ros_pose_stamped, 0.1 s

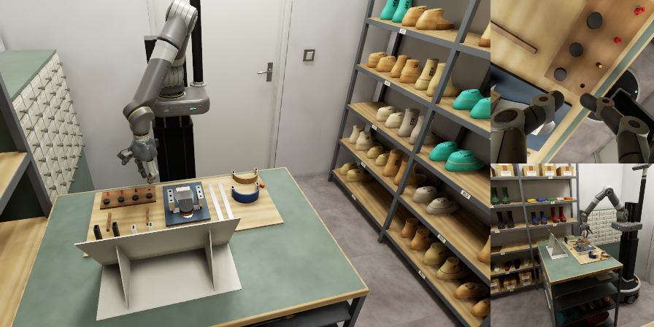R 504 -146 112, -5 -3 -100, -87 -50 5, 21, tips 0 -23 176, 30 124 157, 0 21 178, -30 125 157. Base. Camera 1594 -71 858, -80 25 -55, 27 96 4
pose: {position: {x: 0.5041, y: -0.1463, z: 0.1123}, orientation: {x: 0.865, y: -0.501, z: -0.014, w: 0.023}}
gripper: {position: 0.0206}
thumb: {thumb_x: 0.0000, thumb_y: -0.0231, thumb_z: 0.1763}
index: {index_x: 0.0303, index_y: 0.1242, index_z: 0.1572}
middle: {middle_x: 0.0000, middle_y: 0.0208, middle_z: 0.1780}
ring: {ring_x: -0.0303, ring_y: 0.1249, ring_z: 0.1568}
base: {forward: 0.0000, left: 0.0000, turn_left: 0.000}

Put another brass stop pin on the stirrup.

pose: {position: {x: 0.4812, y: -0.1871, z: 0.0868}, orientation: {x: 0.865, y: -0.502, z: -0.013, w: 0.025}}
gripper: {position: 0.0208}
thumb: {thumb_x: 0.0000, thumb_y: -0.0229, thumb_z: 0.1763}
index: {index_x: 0.0303, index_y: 0.1245, index_z: 0.1570}
middle: {middle_x: 0.0000, middle_y: 0.0209, middle_z: 0.1779}
ring: {ring_x: -0.0303, ring_y: 0.1252, ring_z: 0.1570}
base: {forward: -0.0002, left: 0.0000, turn_left: 0.000}
